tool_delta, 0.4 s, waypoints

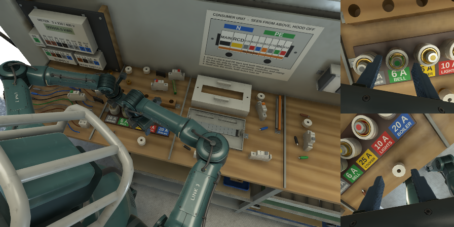R -121 820 416, 2 100 3, 72 0 -69, 49. L -217 862 551, 12 98 16, 81 0 -59, 53. Base. Camera 943, -1 86 51, 100 1 0

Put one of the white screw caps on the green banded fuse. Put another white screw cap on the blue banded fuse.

R477499555500497501500 L557461459506504469496 B500500500
